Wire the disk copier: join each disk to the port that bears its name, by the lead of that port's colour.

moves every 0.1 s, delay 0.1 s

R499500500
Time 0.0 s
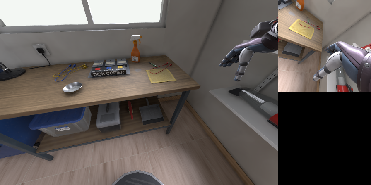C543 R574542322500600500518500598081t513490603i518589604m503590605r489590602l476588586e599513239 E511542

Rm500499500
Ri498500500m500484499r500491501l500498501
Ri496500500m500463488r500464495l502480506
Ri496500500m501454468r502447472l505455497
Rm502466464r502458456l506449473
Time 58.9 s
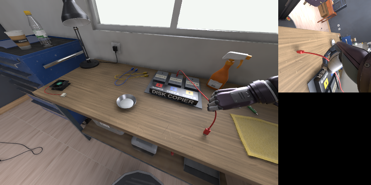C543 R563571302497593537400500492000t512535591i516542592m505538553r491536547l482535543e612548233 E511542

hold
hold
hold
hold
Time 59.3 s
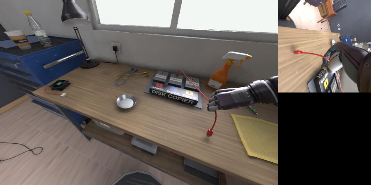C543 R563571302497593537400500492000t512535591i516542592m505538553r491536547l482535543e612548233 E511542

hold
hold
hold
hold
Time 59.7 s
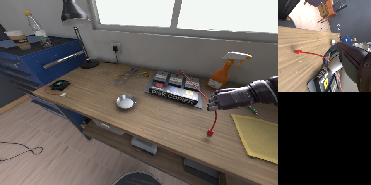C543 R563571302497593537400500492000t512535591i516542592m505538553r491536547l482535543e612548233 E511542

hold
hold
R495504504500498500500
R491508508500496500500
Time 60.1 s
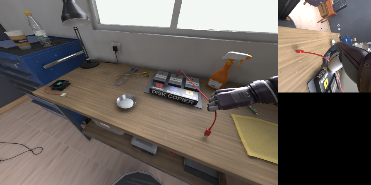C543 R562572302497593537400500492000t512535591i516542592m505538553r491536547l482535543e612548233 E511542

R489512511500496500500
R490513512500496500500
R495515511500496500500
R501517510500495500500
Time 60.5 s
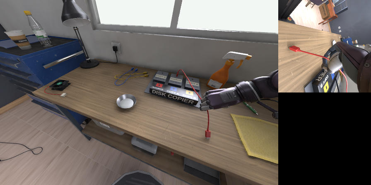C543 R559577307495593537401500486000t512535591i516542592m505538553r491536547l482535543e612549239 E511542

R507518509500495500500
R512517508500495500500
R514517507500495500500
R514517507500496499500
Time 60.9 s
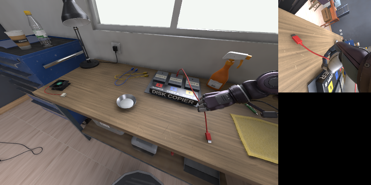C543 R563584310492593536402499479000t512535591i516542592m505538553r491536547l482535543e611551241 E511542

R514518507500496499500
R514517507500496499500e499502504
R513516506501496500500e499500504
R511513505501497500500e499501505
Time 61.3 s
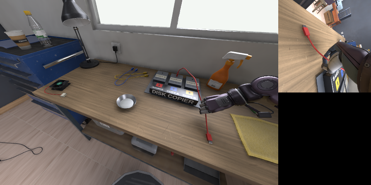C543 R569591313490593536404500473000t512535591i516542592m505538553r491536547l482535543e611552243 E511542

R507508503500498500500e500503501
hold
hold
hold
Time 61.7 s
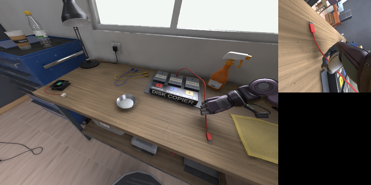C543 R571593314489593536404500472000t512535591i516542592m505538553r491536547l482535543e611553243 E511542

hold
Rt504507496i502493495m500499501r500500501
Rt503497500i500504499m500498503r500498502l500500502
R499499500t501484501i498518500m500499507r500499504l501498506
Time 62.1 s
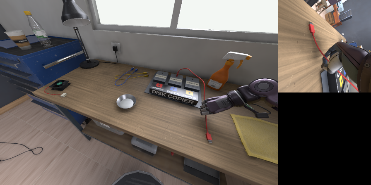C543 R571593314489593536404500472000t512535591i516542592m505537554r492536548l482535543e611553243 E511542

Rt500479501i497523500m500499507r500499505l500498504
Rt500482500m500500505
Rm500500503l500500501
Rr500500502l500500501
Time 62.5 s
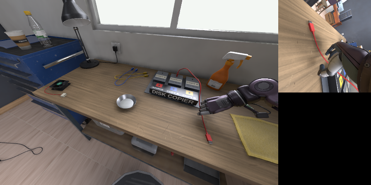C543 R571593314489593536404500472024t513514591i513565592m505536561r492534553l482533547e611553243 E511542

Rt500499499l500500501
Rr500500502l500500501
Rl501500501
R499498500l501500501
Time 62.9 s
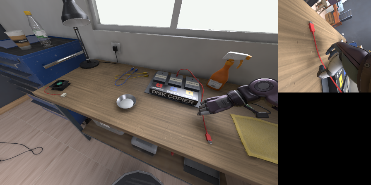C543 R571593314489593536404500472025t513513590i513565592m505536562r492534555l482533549e611553243 E511542

R499497500r500499501l500500501
R499491500l500500501
R499481499
R499473499
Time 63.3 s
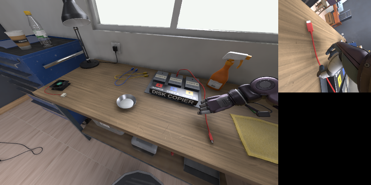C543 R571590314489593536404500472025t513513590i513565592m505536562r492534556l482533550e611552244 E511542

R499469500
R499470500
R499473500
R499481500e499491500
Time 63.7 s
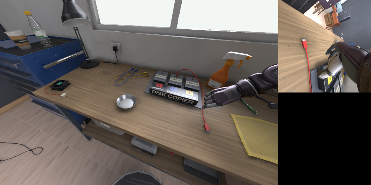C543 R571578314489593536404500472025t513513590i513565592m505536562r492533556l482533550e610549245 E511542

R499490500
hold
hold
hold
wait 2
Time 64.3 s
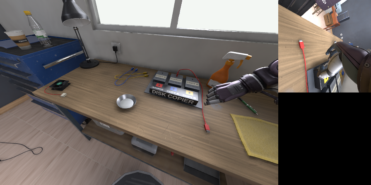C543 R571576314489593536404500472025t513513590i513565592m505536562r492533556l482533550e610547245 E511542

hold
Re500497499
Re501496498
hold
Re501494498
Re501492498
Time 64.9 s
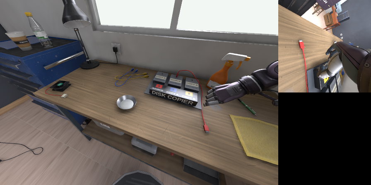C543 R571578314489593536404500472025t513513590i513565592m505536562r492533556l482533550e610548244 E511542

R498500500e501490498
Re501490498
Re501489497
Re501488497
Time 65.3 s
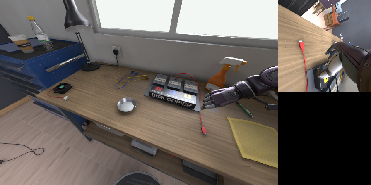C543 R570584314489593536404500472025t513513590i513565592m505536562r492533556l482533550e610550244 E511542

Re501486498
Re501486498
Re500484499
Re501485498
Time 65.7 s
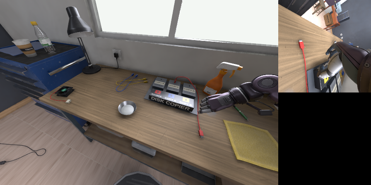C543 R570591314489593536404500472025t513513590i513565592m505536562r492533556l482533550e611552244 E511542

Re501485499
Re500484500
Re500485500
Re501487501
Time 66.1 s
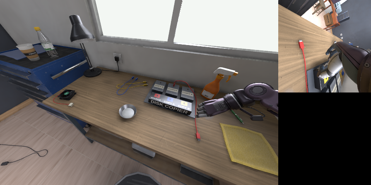C543 R570600314489593536404500472025t513513590i513565592m505536562r492533556l482533550e611553244 E511542

Re500487500
Re500486501
Re499487501
Re500485501
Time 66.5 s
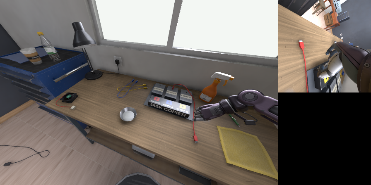C543 R570608314489593536404500472025t513513590i513565592m505536562r492533556l482533550e610556244 E511542

Re499486502
Re499486502
Re499484502
Re498482503
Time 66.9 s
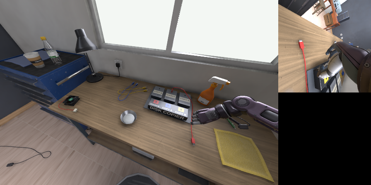C543 R570616314489593536404500472025t513513590i513565592m505536562r492533556l482533550e610558245 E511542

Re498482503
Re498484504
Re498484504
Re498486504
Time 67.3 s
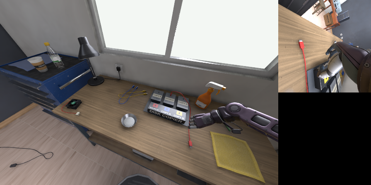C543 R570626314489593536404500472025t513513590i513565592m505536562r492533556l482533550e609562247 E511542

Re498488503
R499499499e499490502
Re499491502
Re499493502
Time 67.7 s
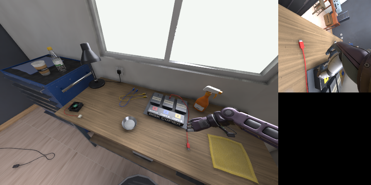C543 R570633314489593536404500472025t513513590i513565592m505536562r492533556l482533550e609565249 E511542

Re499493501
Re499495502
Re499496501
hold
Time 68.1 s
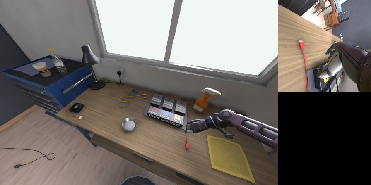C543 R570637314489593536404500472025t513513590i513565592m505536562r492533556l482533550e608566250 E511542

hold
hold
R499498500
hold
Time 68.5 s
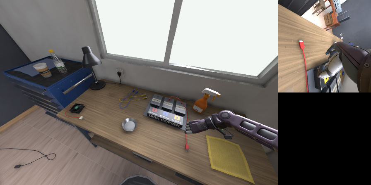C543 R570638314489593536404500472025t513513590i513565592m505536562r492533556l482533550e608567250 E511542

hold
hold
R499503499494503501500
R500506498487507502500
R500509498479512503500
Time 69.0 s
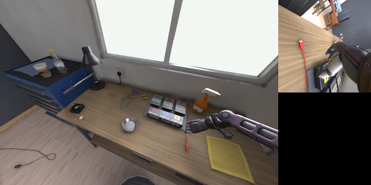C543 R570639313489594531403498474025t513513590i513565592m505536562r492533556l482533550e607568252 E511542

R500509499474514503500
R499509499472515502500e488504524
R499508500472515501500e486504526
R499508500472514499500e484505526
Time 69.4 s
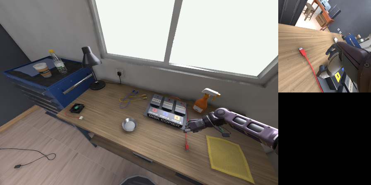C544 R571643312489599499401489495025t513513590i513565592m505536562r492533556l482533550e603570260 E511542

R499509499472514497500e483508526
R499510499473513496500
R499510499476512496500
R498512497484508496500
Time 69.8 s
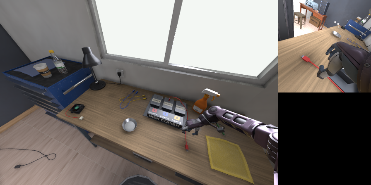C544 R571646311489594468401493515025t513513590i513565592m505536562r492533556l482533550e597573268 E511542

R497513495491504497500
R498509496
hold
hold
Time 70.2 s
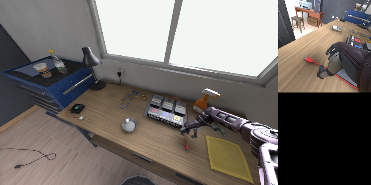C544 R571651309489588454403500523025t513513590i513565592m505536562r492533556l482533550e593577272 E511542

hold
hold
R497506492499500500500t501510500i501495500
R496513485498500501500
R495519481498499501500i501495500
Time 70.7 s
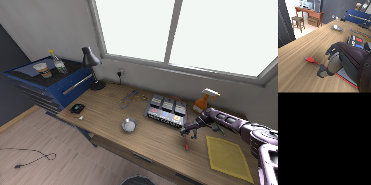C544 R570653307489588453403500523017t514520591i514562592m505536562r492533556l482533550e594578271 E511542

R495520481498499500500t500501500i500495500
R496519486t500497500i501495500
R498516492t500499500i500496500e496508502
R498509497t500502500i500498500
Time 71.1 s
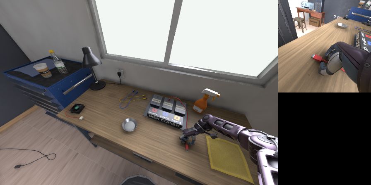C543 R569661301489587451402500522013t514521591i515556592m505536562r492533556l482533550e593582269 E511542

R499503500500500500500t500502499i500497499
R499502499t500508498i501491497m500500498r500500498l500500498
Rt500513495i502487494m500500497
Rt500511496r500500497l501500498
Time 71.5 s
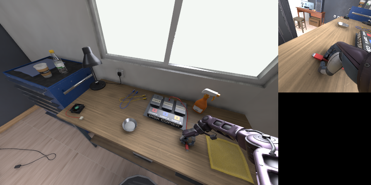C543 R569662301489587451403500522001t515528588i516547588m505536560r492533554l482533548e593582270 E511542

Rt499495502i499508503m500500502r500500501l500500501
Rt499492504i498511505m500500502
Rt499495503i499503503m500500502l500500502
R498501499t499501500i500496500m500500499r500501499l501500500
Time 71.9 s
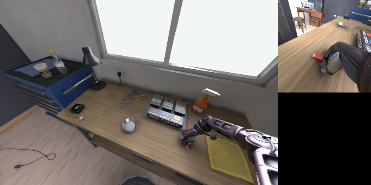C543 R569661301489587452403500522006t515526589i515552591m505536561r492533555l482533549e593582270 E511542

R498503498t500504499i501493498m500500497r500500497l501500498
hold
Rt500504499i501496499m500500497r500500498l500500498
R498501499m500500497r500500498l500500498
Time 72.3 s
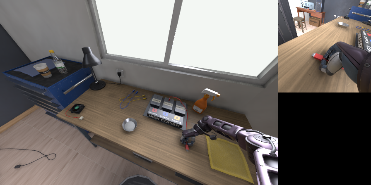C543 R569662301489587451403500522000t516529588i516546589m505536558r492534552l482533547e593582270 E511542

Ri500498500r500500498
Rt499503500i500497500m500500497r500500498l500501498
Rr500500498
Rt500504500r500500498l500501498
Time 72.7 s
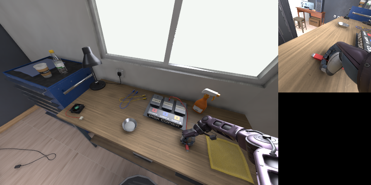C543 R568662301489587451403500522000t515529588i516545590m505536554r492533550l482534545e593582270 E511542

Ri501497499m500501499r500501498
Rt500505499i501496499
R498491500t500508497i501493497m500501499l500501499
R497478502501500500500t500509497i501492496r500501499
R491469512508502498500t500507498i501494497
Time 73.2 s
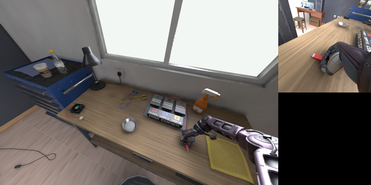C544 R568660301489587451402500522000t515530589i516545591m505537553r492534548l482535543e595580269 E511542

R483467523516505495500t500504499i501496499
R478471530522506492500r499501500e514471492
R476476532524506489500t500505498i500495498
R476481532524506487500t500506497i500494497
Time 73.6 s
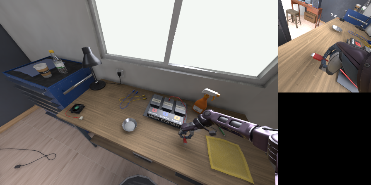C543 R562648311494596472404502528000t515530590i516545592m505538553r492535547l482535543e600569266 E511542

R476483533523506486500t500505498
R475483534524506487500t500507497i501494497
R475484534525506488500i502493496e490473518
R477486529523505490500t501509496i502492495e488477519
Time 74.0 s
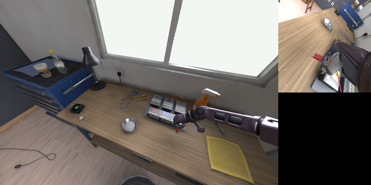C543 R553642325512599504408509538000t515530590i516544592m505538553r491536547l482535543e598559270 E511542

R480488523520504492500t501510495i501491494
R482490519518503493500t501507497i499494497r500501499
R483491520520504492500t502505498i501496498e502531495
R484491524523506489500i501495497
